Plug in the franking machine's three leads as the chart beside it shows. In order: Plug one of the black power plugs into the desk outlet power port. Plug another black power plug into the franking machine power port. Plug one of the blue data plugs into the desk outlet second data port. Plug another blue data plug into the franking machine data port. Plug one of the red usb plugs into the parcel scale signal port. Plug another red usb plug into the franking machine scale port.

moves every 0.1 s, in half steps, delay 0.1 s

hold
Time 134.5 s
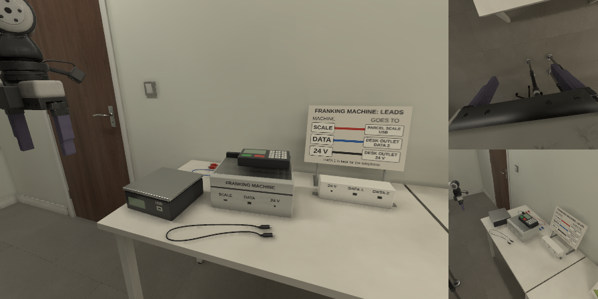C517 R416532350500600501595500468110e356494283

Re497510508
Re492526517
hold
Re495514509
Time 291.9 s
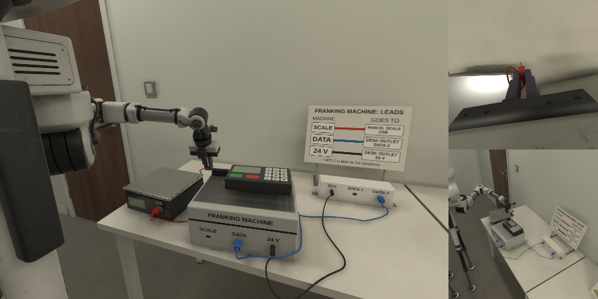C517 R484586455509594533597500474011e390522429

B455501501
B445501501
B440501501
B441501501
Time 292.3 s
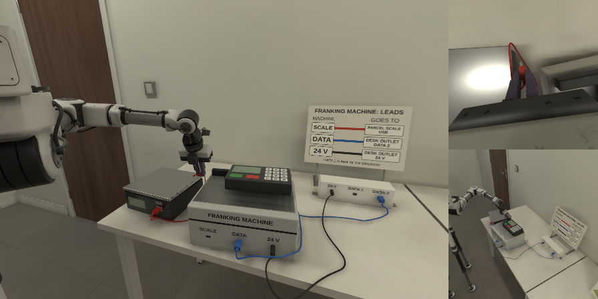C517 R477586437509594533597500474011e383522413

B447501501
B458501500
B472501500
B488500500
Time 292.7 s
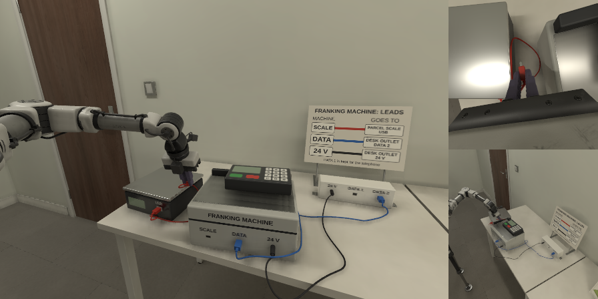C517 R468586418509594534597500475011e375522393

hold
B501500500
B499500500
B496500500
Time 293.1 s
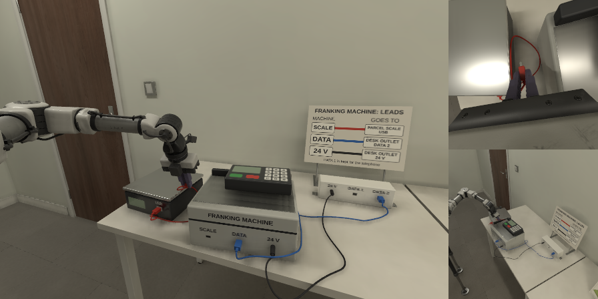C517 R468586417508594533597500475011e373522390

B495500500
B494500500
B494500500
B493500500
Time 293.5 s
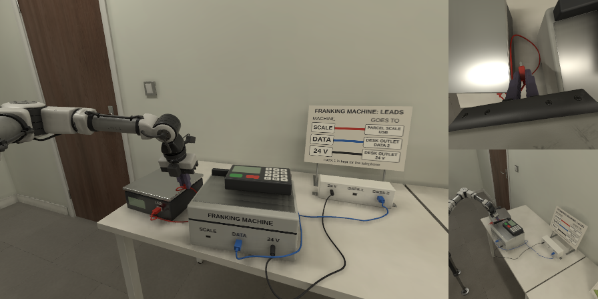C517 R467586415509594533597500475011e373522388

B492501500
B491501500
B491500500
B491500501
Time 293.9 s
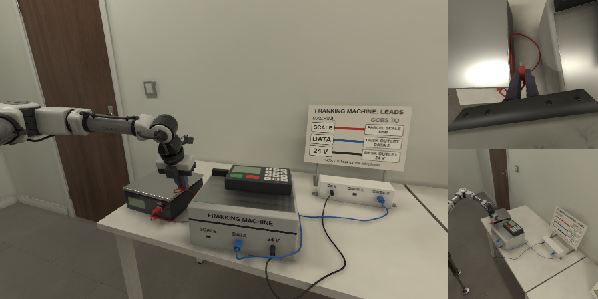C517 R466586412509594533597500475011e371522385

B490500501
B489500500
B489500500
B489500500
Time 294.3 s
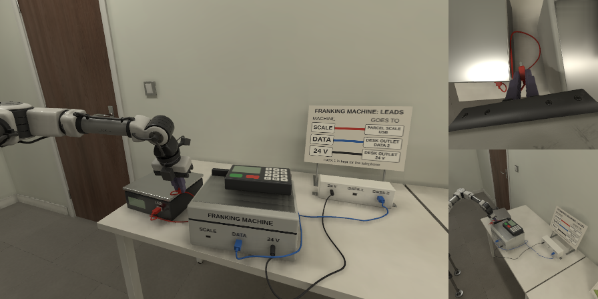C517 R464586408509594533597500475011e370522382

B489500500
B489500500
B489500500
B489501500
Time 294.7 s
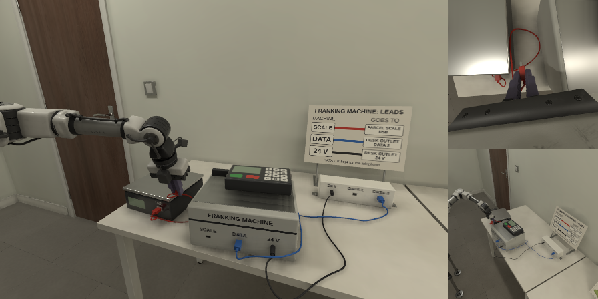C517 R463586404509594533597500475011e368522377

B489501500
B489500500
B489500500
B490500500
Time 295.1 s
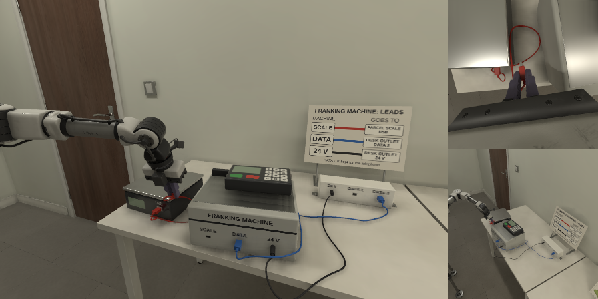C517 R461586400509594533597500475011e366522373

B491500500
B491500501
B492500500
B492500500
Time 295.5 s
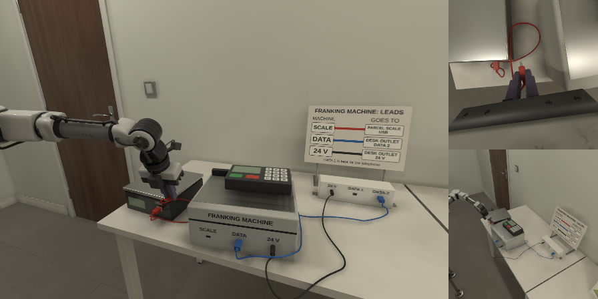C517 R459586396508594533597500475011e365522369

B493500500
B494500500
B495500500
B496500500
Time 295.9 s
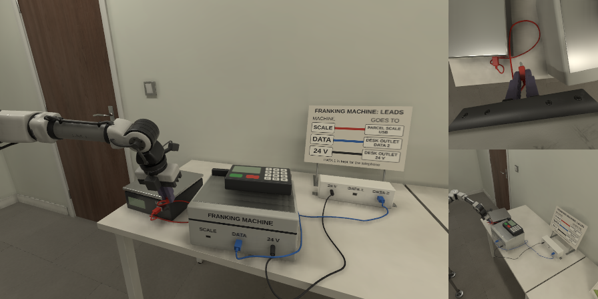C517 R458586394509594533597500475011e364522367

B497500500
B498500500
hold
hold
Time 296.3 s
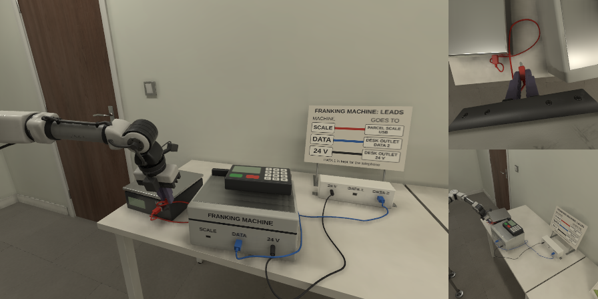C517 R458586393508594533597500475011e363522365

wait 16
R502500491498498493500
R502502481492496484500
R504502462488494467500
R508504445483492454500
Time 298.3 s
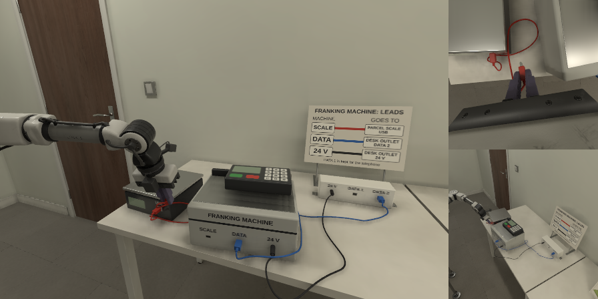C517 R458586391513594531597495476011e361524364

R515502436480488441500e411594442
R523502432478486431500e411612425
R538502433480486425500
R550500437485486422500
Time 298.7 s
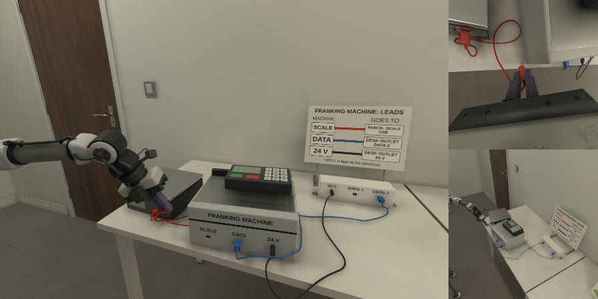C517 R461587378547586522588455487011e344542353

R562498444489486423500
R567496454494486424500e506664383
R571496462497486426500e527652379
R568496469500486429500
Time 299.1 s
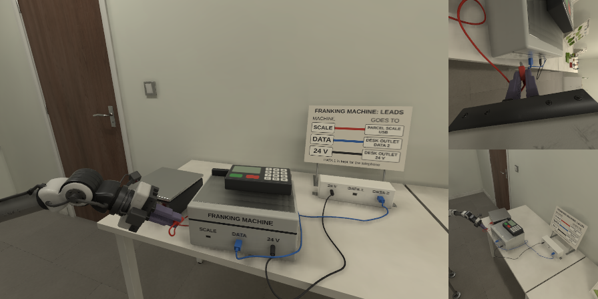C517 R473588367583551523552415499011e338576331

R560498476502488436500
R548500482504490447500
R531504489503494464500
R517504495503496480500
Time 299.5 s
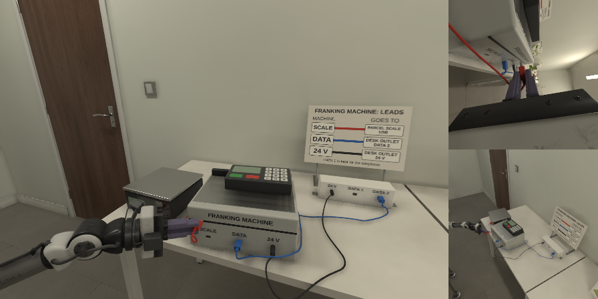C517 R485588362595509531509400501011e348599309

R506504499
hold
hold
hold
hold
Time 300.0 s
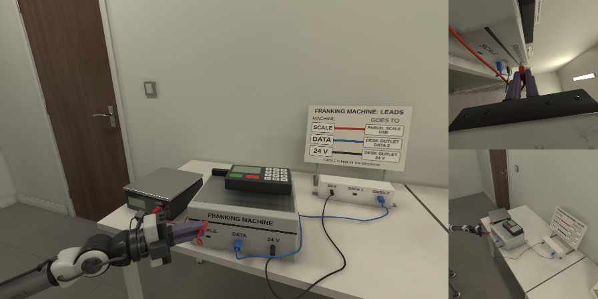C517 R488589361595500533500400499011e350602306

R500508503
R500518503
R499534504
R499546504
R498554506
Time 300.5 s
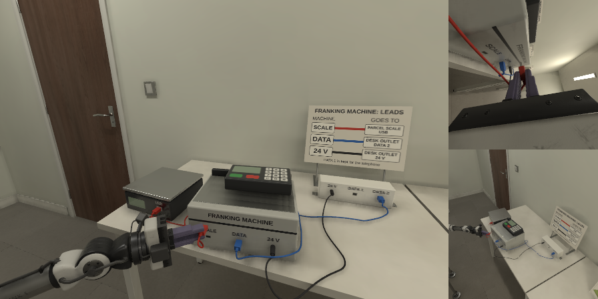C517 R488592362595500533500400499011e350601307

R499556507
R501556506
R501552506
R499540504
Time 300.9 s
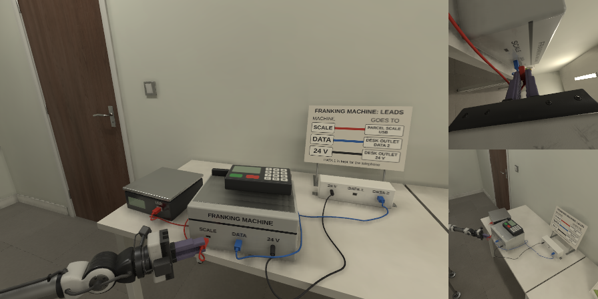C517 R487604363595500533500400499011e349599309

R499526502
R499512502
hold
hold
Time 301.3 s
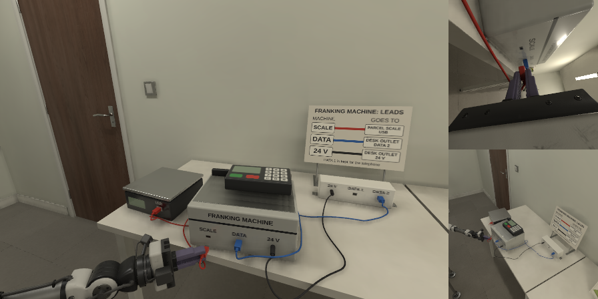C517 R487610363595500533500400499011e349599311

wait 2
R501498506
R500496510
R498494516
R497494520
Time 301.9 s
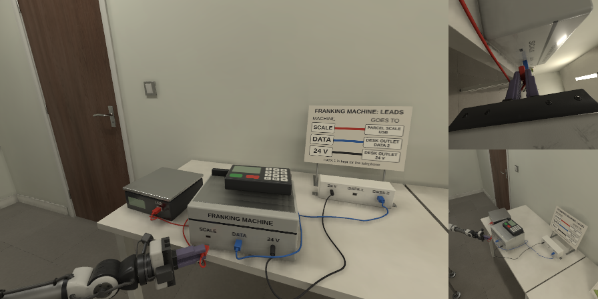C517 R487609365595500533500400499011e349598312

R497494523
R500496520
R501496518
R503500515
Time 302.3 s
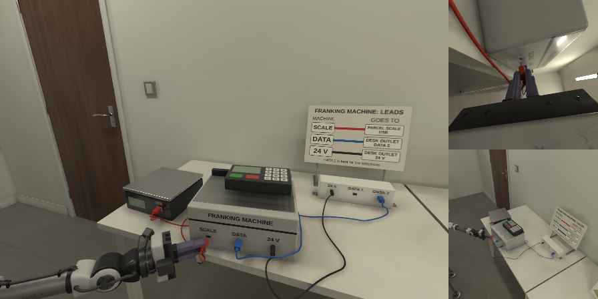C517 R487608369595500533500400499011e349596316

R504500511
R503502510
hold
hold
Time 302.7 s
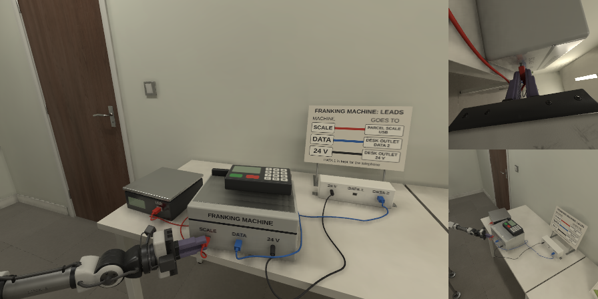C517 R487608371595500532500400499011e349595318

hold
R503500510499496502500
R503500512499494502500
R504500514499492502500
